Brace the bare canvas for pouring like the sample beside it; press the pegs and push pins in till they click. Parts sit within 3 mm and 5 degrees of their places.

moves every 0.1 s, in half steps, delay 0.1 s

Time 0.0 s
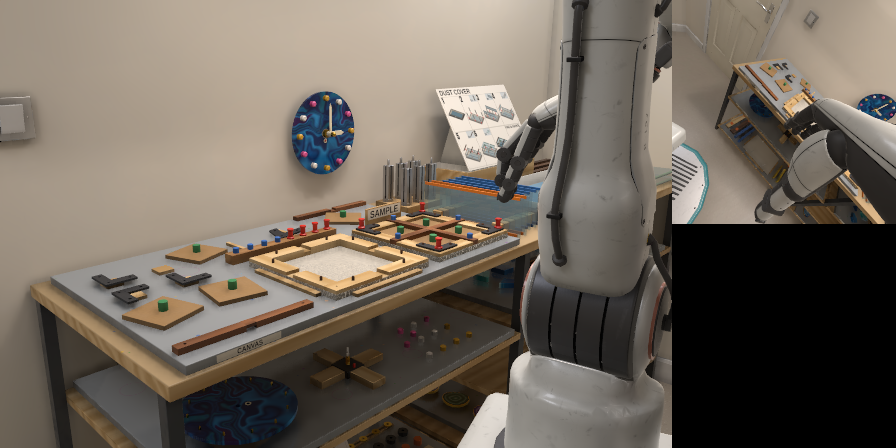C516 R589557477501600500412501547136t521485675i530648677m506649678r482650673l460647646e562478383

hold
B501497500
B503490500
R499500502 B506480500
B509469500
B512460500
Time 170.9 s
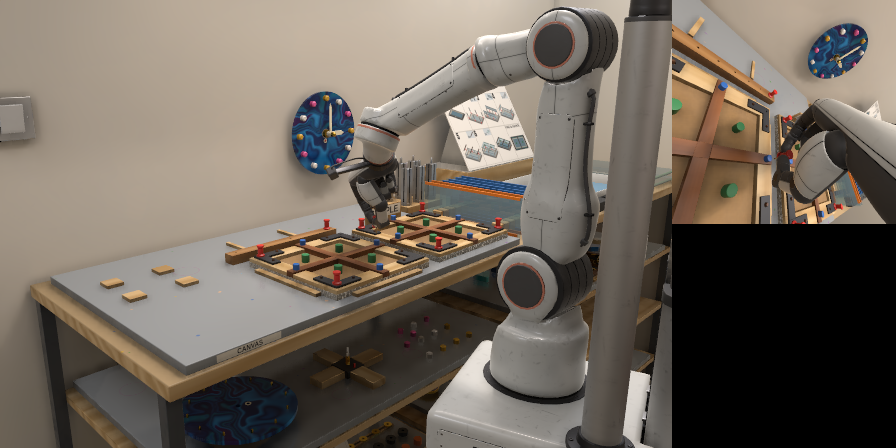C516 R532600591527595516479490597000t524552655i526579657m509564589r485561579l469560572e594503478

R581518429497548496500
R560522447496536496500
R539524468496524496500
R519516485497512496500
R505508494t502510495
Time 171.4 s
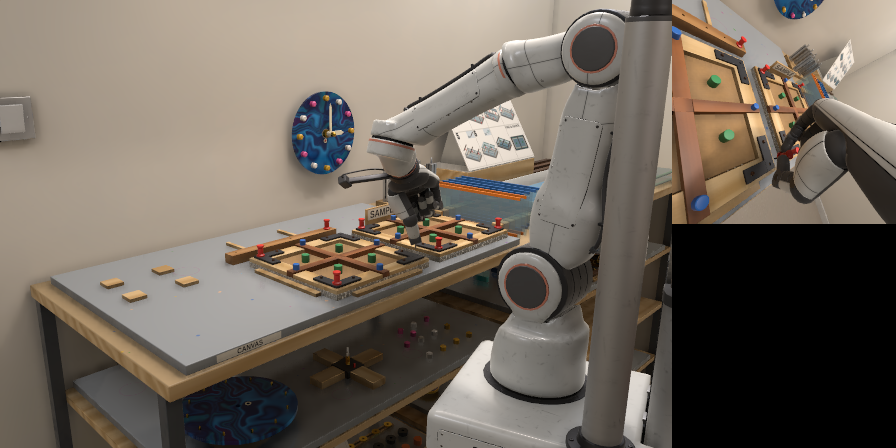C516 R549605576530595505512491599000t524552655i526579657m509564589r485561579l469560572e599504474

R501502498t502509496i502490495
Rt501505498i501494497m500500499
R500500500498500499500t501504498i501495497
hold
hold
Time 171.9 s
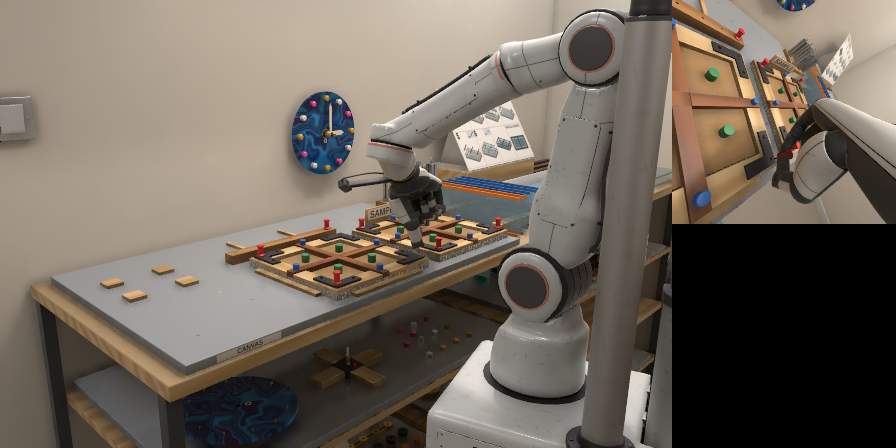C516 R549605576532595504512492599000t524551655i526579657m509564588r485561579l469560572e598503475

R501502498500500504500m500500501
R499506497501500507500
R501506498
R500504500
R502506501
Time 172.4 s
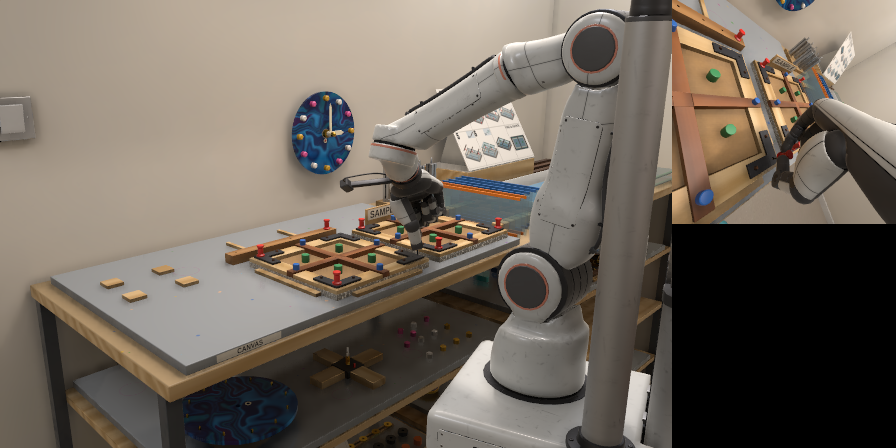C516 R549606575529596505512492599000t524551654i526579657m509564589r485561579l469560572e599504474

R502508501
R500506500
R500504500
R500504500
R502506501
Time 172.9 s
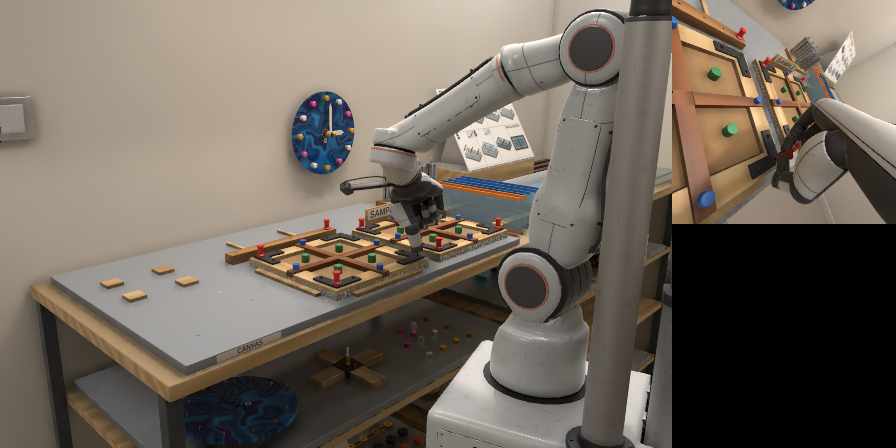C516 R549608575529596505512492599000t525551654i526578656m509564589r485561579l469560572e598503474

R502510501
R500512500t500505498i501494497
Rt500507498i501493497
Rt501508498i502492496
Rt501509497i502491495
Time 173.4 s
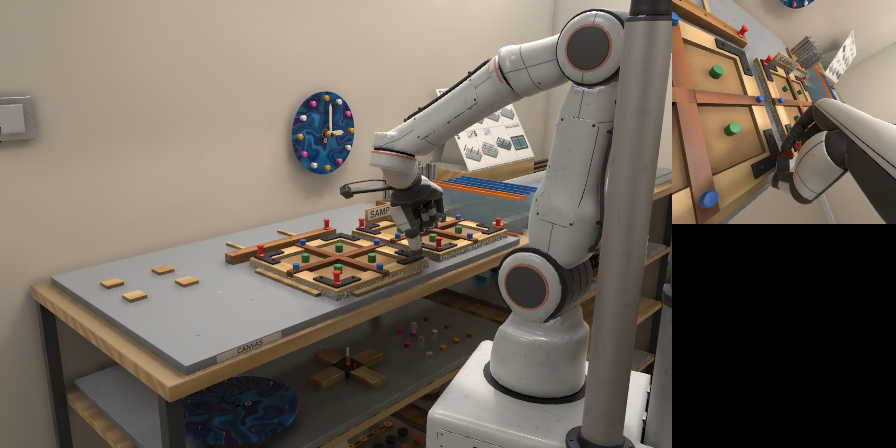C516 R549610576529596505512492599000t524551654i526578656m509564589r485561579l469560572e598503475

Rt501510496i502490494
R503504499t502513494i502487492
R503510499t502514494i503486492
R503518499i503485492
R504524497
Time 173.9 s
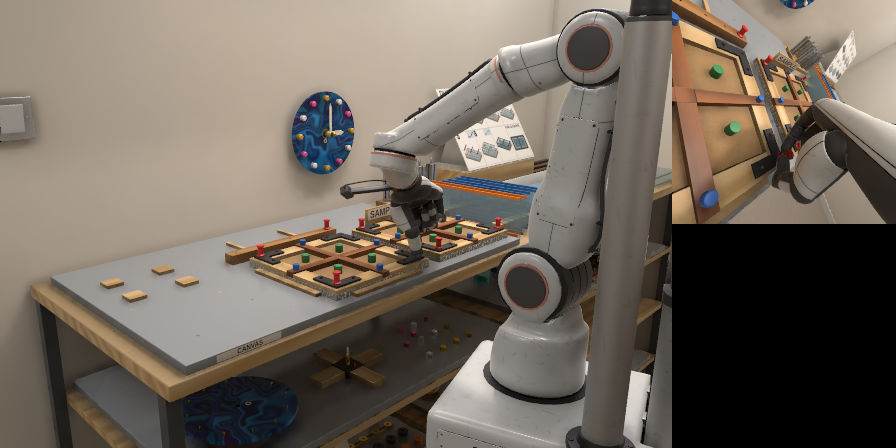C516 R549610575528596505512491599000t524552654i527579656m509564589r485561579l469560572e597503475

R504526497
hold
hold
R505510498
R503504499
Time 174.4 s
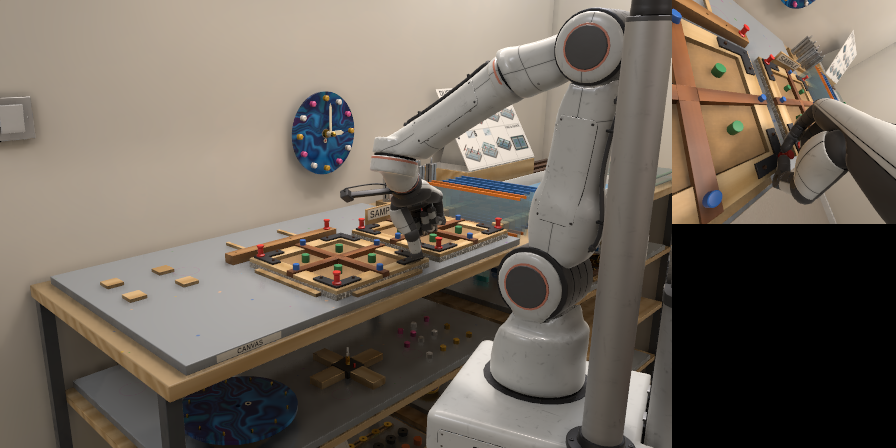C516 R549611576528596505512491599000t523552654i526579657m509564589r485561579l469560572e597503475

R503500499
R503496499
Rt503515493i503486492
hold
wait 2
Rt501510495i501490494
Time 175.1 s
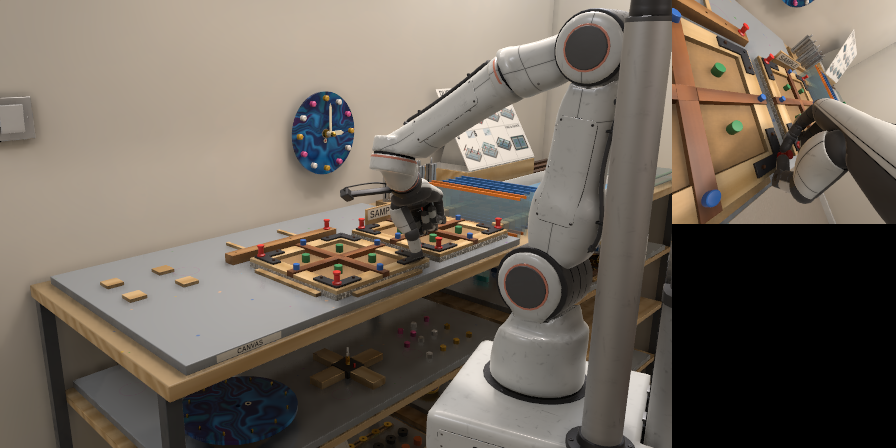C516 R549611575529596505512492599000t524552655i527579657m509564589r485561579l469560572e597503475

R500500500t500502499i500498499
Rt500499500i500501500
R502498501t500498500i500502500
R502490501t500497500i500502500
R498482499t500497500i500503500
R484474501500496500500t500493500i499508499m500499504r500499502l500499502
R464468504500490500500t500492500i498510499m500498509r500500505l501496504
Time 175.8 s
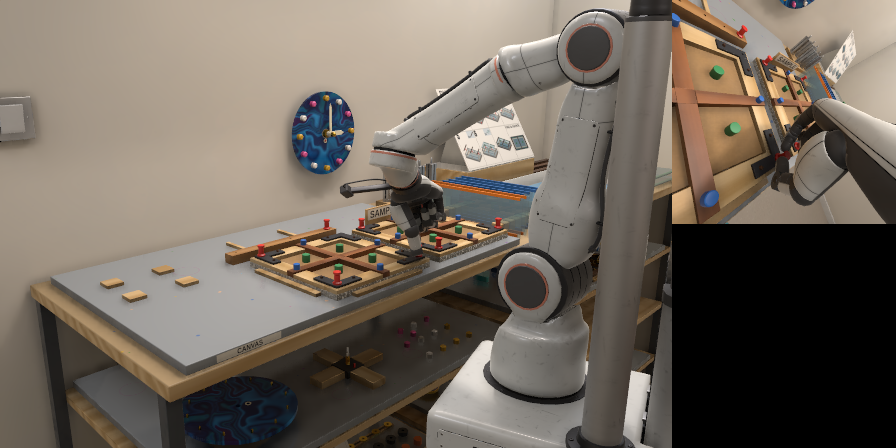C516 R548608576529596505511491599005t524547655i527584657m509564590r485561580l469559572e598503475

R436466512500482500500t500495500i498507499m500497511r500498505l500498506
R411466520499476497500t500499500i499502500m499499510r500497509l502497505
R397468531499470497500m499500507r500497507l501499507
R393470543499466497500r500500505l501499506
R399474559500462500500t500501500m500501503r500500503l500501504
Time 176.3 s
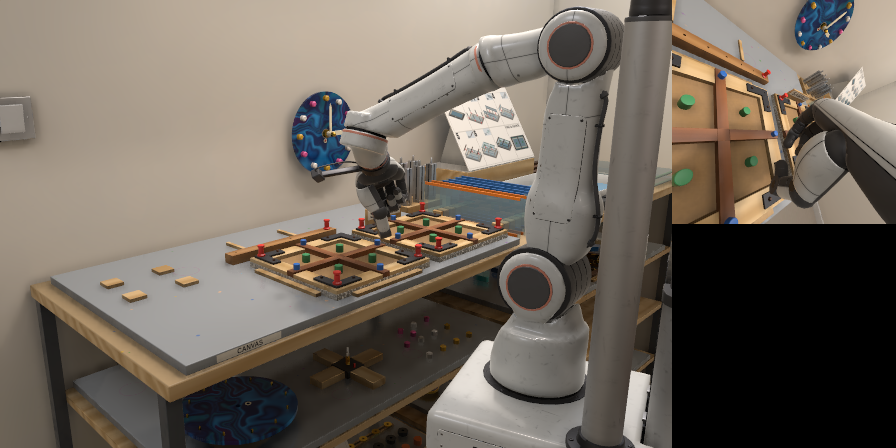C516 R524599583530595511487492599012t524543655i525590657m509561604r486558590l469555582e589502483

R406478571500460500500r500500503l501500502
R417482586500460500500
R429490596502460501500r500499502l501500501
R444498606504460502500
R458506611504462502500
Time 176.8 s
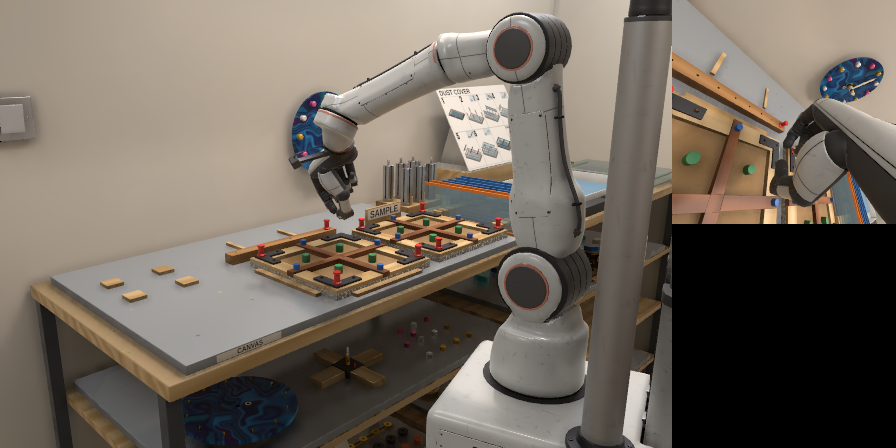C516 R503595607527594520453495588011t524544655i525590657m509562605r486557594l470556584e575504497

R473518616504466502500
R483530613505468503500
R494546596505474503500
R500554572505482503500
R503550542504490502500
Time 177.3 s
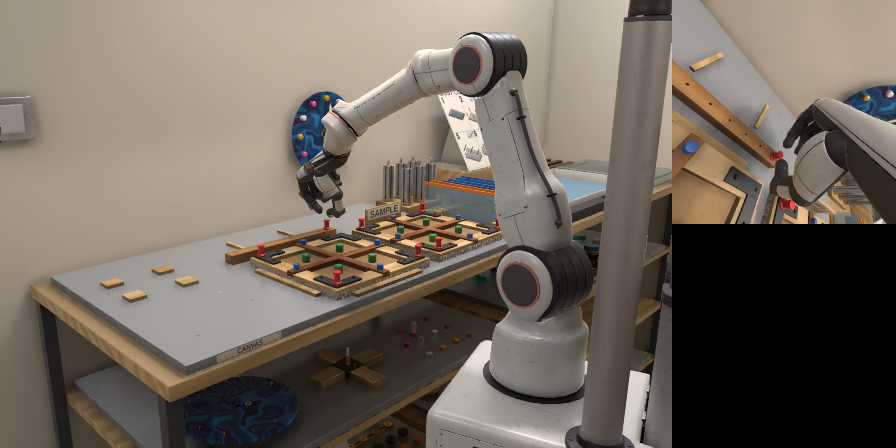C516 R497605633522594527431495573011t524544655i525590657m509562605r486557594l470556585e565510516

R503536517
R505520503
hold
R503498499
hold
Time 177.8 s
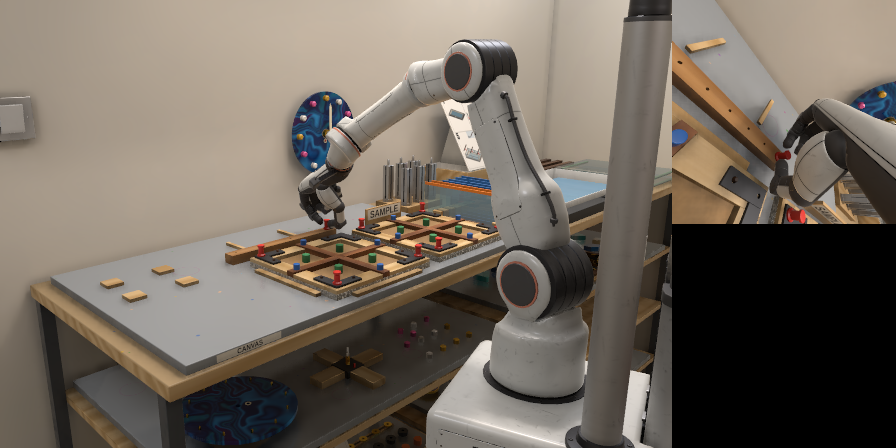C516 R497611636521594528430494572011t524544655i525590657m509562605r486557594l470556585e564512518

Rt500502500i500497500
R501502498502498501500t500505500i500495500
R503506499i500495500
R503506499i501494500
Rt500502500i501494500
Rt500502500i501494500
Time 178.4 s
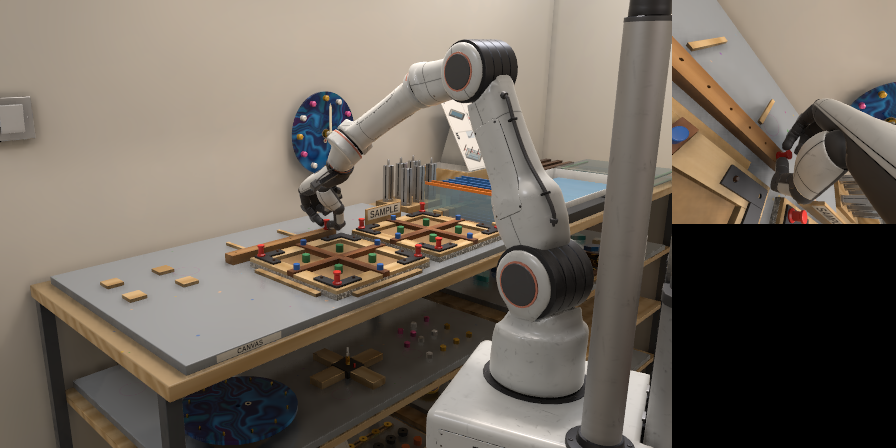C516 R497612636521593529430493571004t524548655i525585657m509562605r486557594l470556585e564512518

Rt500503500i500494500
Rt500498500i500494500
Rt500501499i500497499
Rt501506497i501494496m500500497r500501497l500500498
R501498498t502512495i502492494m500500495r500500496l501500496
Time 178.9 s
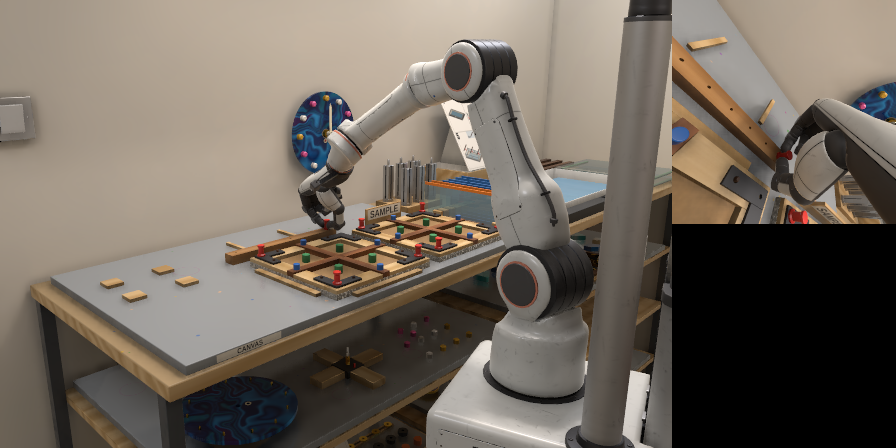C516 R497612636520593529430493571001t524548655i526579658m509562605r486557594l470556585e564512518

R501490498t502512494i502491494r500500496
R503482499t501511496i502491496m500500495r500500496l501501496
R503474499t501507497i501493497m500500496r500500496l501501496
R504474496t500504499i500496499m500500496r500501496
R511470483499502502500i500496498m500500496r500501496l500501497
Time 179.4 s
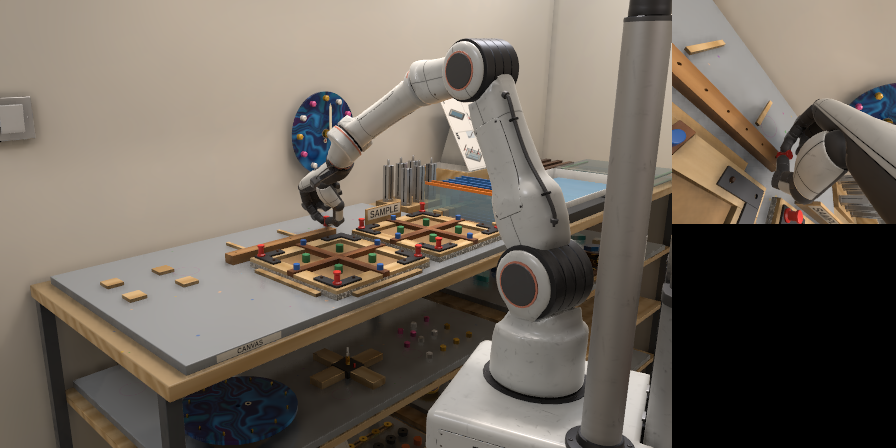C516 R497608636520593529430493571000t525551654i526578657m509562597r486557587l470557578e565511517

R522470466498502504500m500500496r500501496l500501497
R535478444498500504500m500500496r500501496l500501497
R542490434497500505500t501505498i501495497m500500496r500501496l500501497
R535502444m500501496
R523512463t501506497i501494496r499502498l500501498
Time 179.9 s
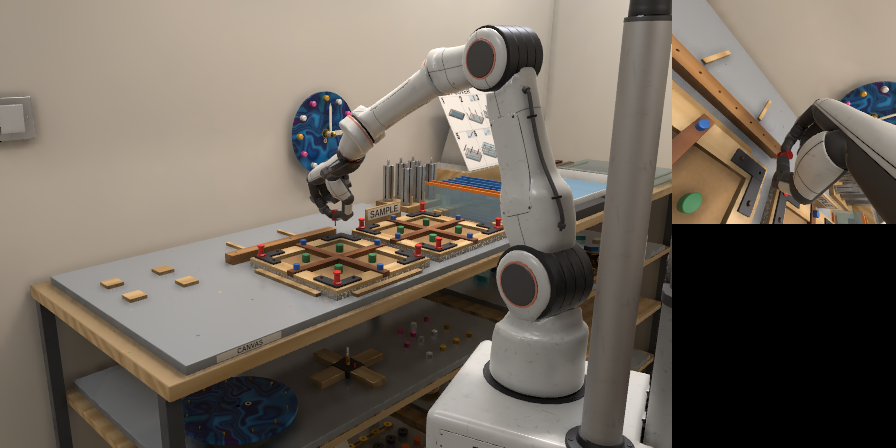C516 R505603624517594528431491571000t524551654i526578657m509562591r486558581l469558574e574505505

R509512482496500500500t501507497i501493496m500501498
R503504495t501508497i501492496r499502499
Rt501505498i501495498r500502499
Rt501504498m500501500
hold
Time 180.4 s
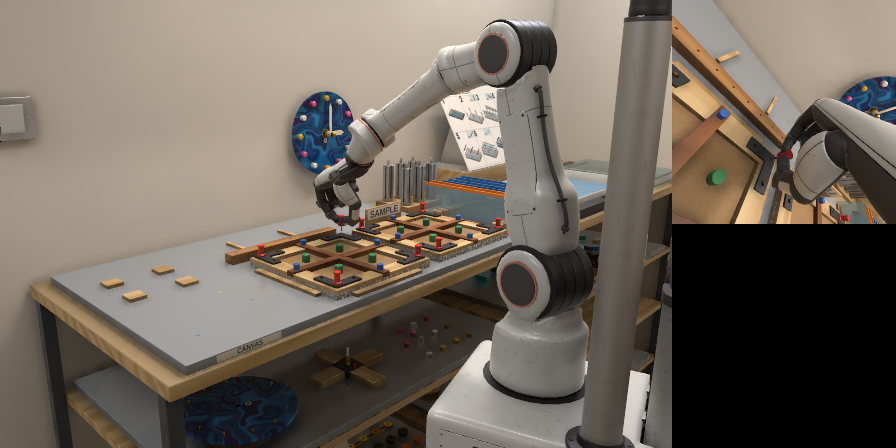C516 R507605620517595527431492571000t524551654i526578657m509564589r486561580l469559572e575505504

R499502497497500501500
R499504497495500502500
R501504498
R502504501
R502504501
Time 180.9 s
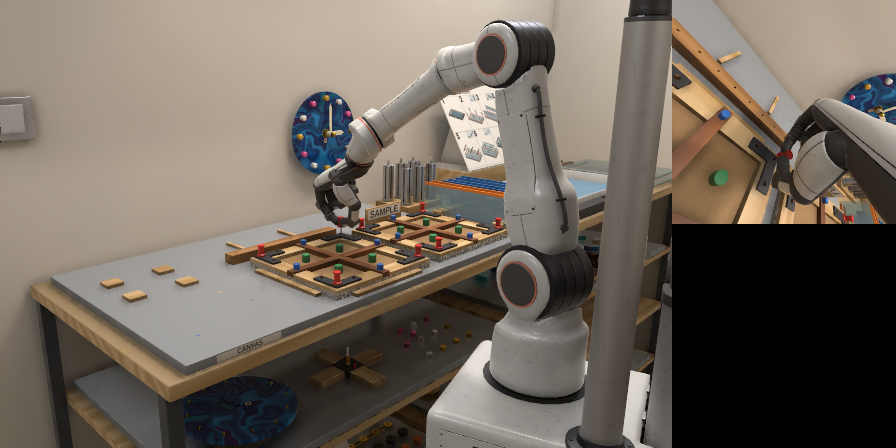C516 R506606620516596524431493572000t524551654i526578657m509564589r486561579l469559572e574505505

R502504501
R501504498
R501504498
R501504498
R503506499
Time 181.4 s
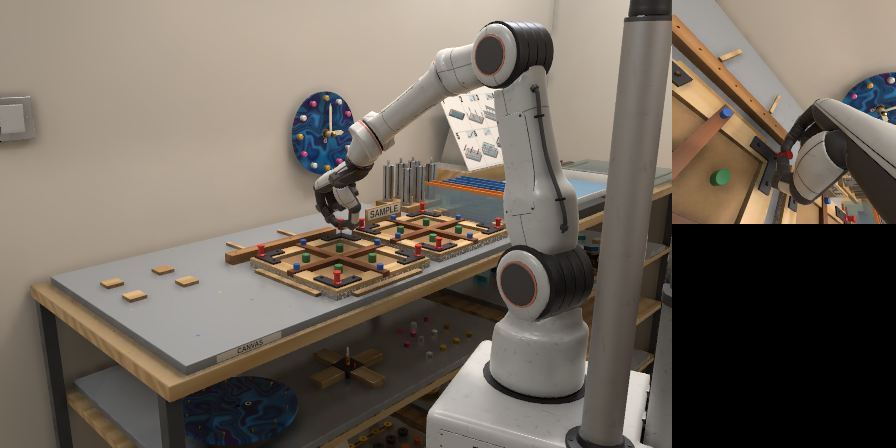C516 R506608620516596525431493572000t524551654i526578657m509564589r486561579l469559572e574505505

R503508499
R501510498t501505498
R501510498t501506498i501494497
Rt501508497i501493496
Rt501509497i501492496
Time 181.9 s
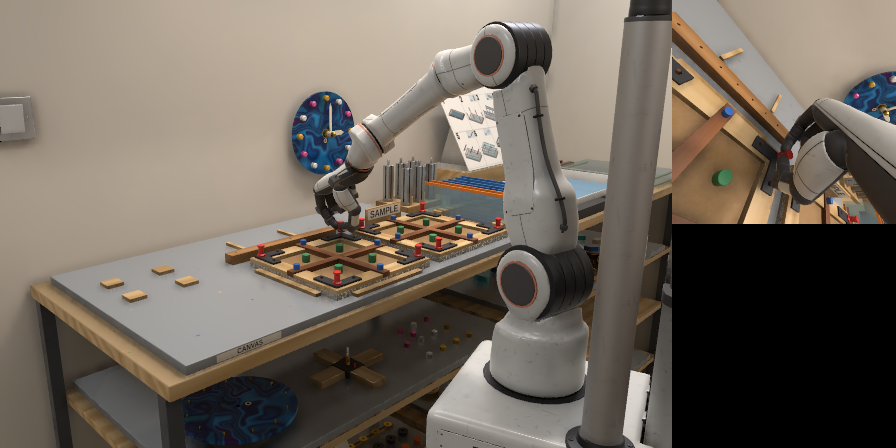C516 R506609620516596525431493572000t524551654i526578656m509564589r486561579l469559572e574506506

Ri502491495
Rt502512495i502488494
R503510499t502514494i502487493
R505516498t502514494i503486492
R505522498
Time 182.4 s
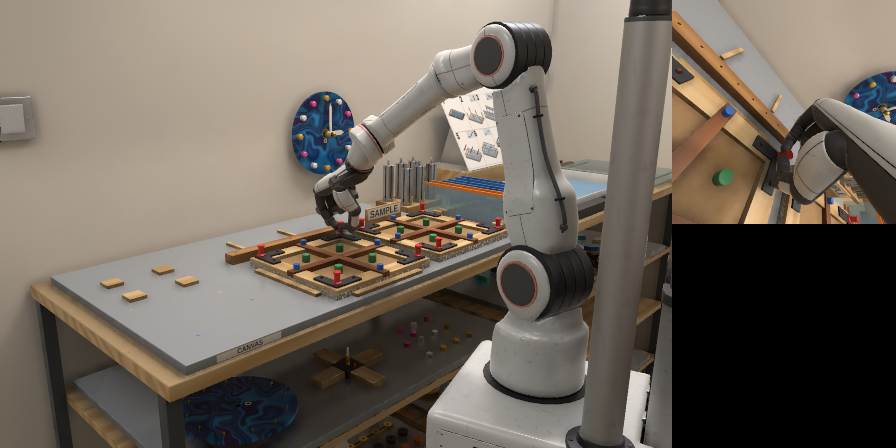C516 R506610620516596525431493572000t524551654i526578656m509564589r486561579l469559572e574506506

R505526498
R505526498
hold
R503512499
R501504498
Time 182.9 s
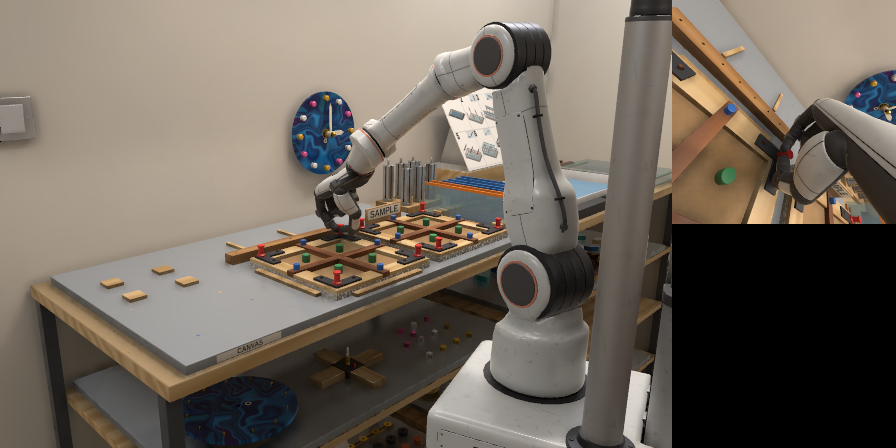C516 R506611620515596525431492572000t524551653i527578656m509564589r486561579l469559572e573506506

R501500498
R501496498
hold
hold
Rt501507497i501492496
Rt500500499i500499500
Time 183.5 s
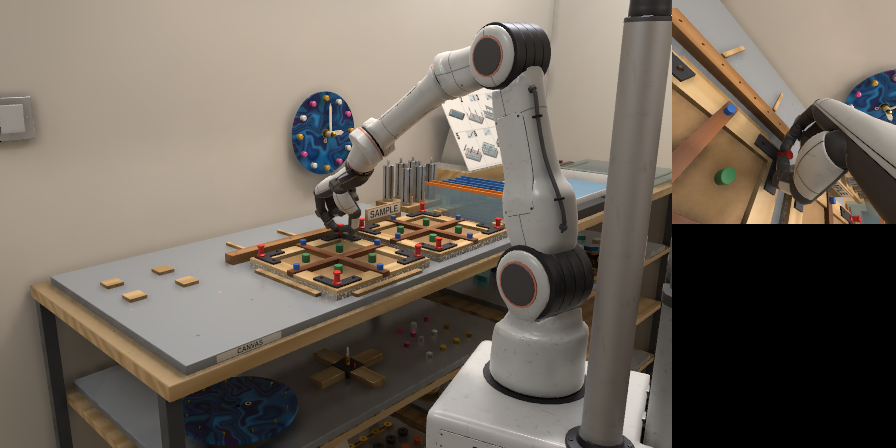C516 R506611620516596525431493572000t524550654i527578657m509564589r486561579l469559572e573506506

Rt500499500i500501500
Rt500498500i500502500
R501490498t500498500i500503500
R503478499t500497500i500503500
R506462492t500491500i498511500m500498506r500498505l501498504
R515446483496500503500t500485500i497517499m500497510l500498504
R532432463490500506500t499483503i497520499m500497511r500497510l501497508
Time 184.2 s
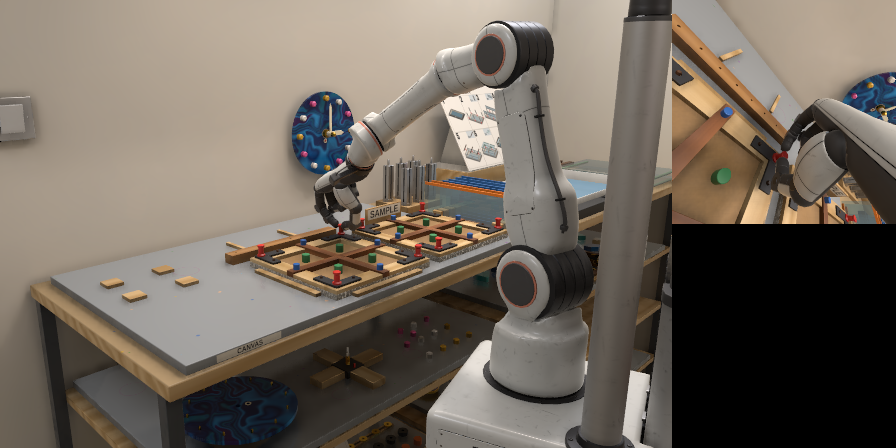C516 R507605619516596524431493572010t524544654i526587657m509563592r486560582l469558574e576504502

R551426443485500508500t495485512i496517509m500500509r500499506l501498506
R563430424481500511500t496493510i498507509m500501507r500500505l501500505
R569438416478500513500t498496507i498504509r500500503l500500502
R567448420478498513500t500500501r500500503l500500503
R561458428479498510500t501499500
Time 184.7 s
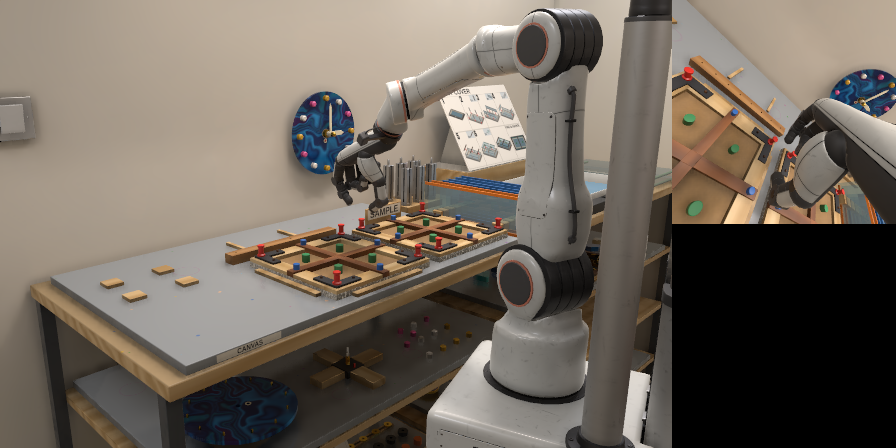C516 R522588601506599511431496572036t520527665i522606666m509562605r486558591l469556582e589502481

R545474447484500505500t500499500r500499502l501500502
R529486465487500503500t501499500l501500501
R513494484490500502500r500499501
R504498496
hold
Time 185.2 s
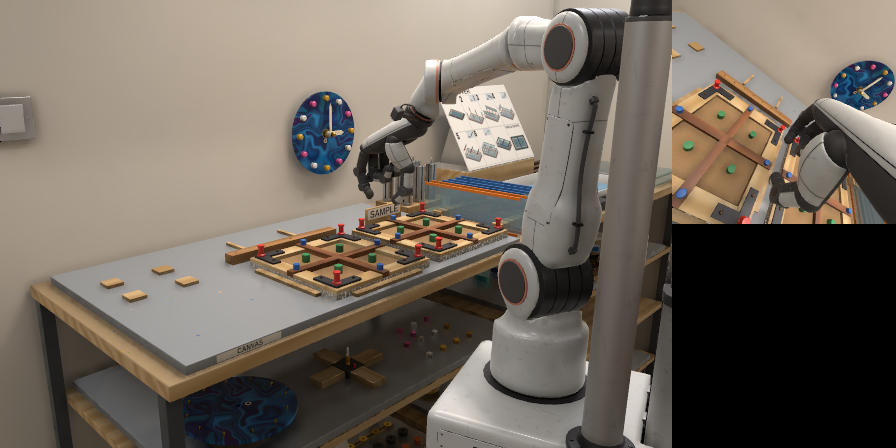C516 R530582590500600501431499572037t521526665i521607667m509562605r486557593l470556584e591503473

hold
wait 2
R500500500
R502502501
hold
hold
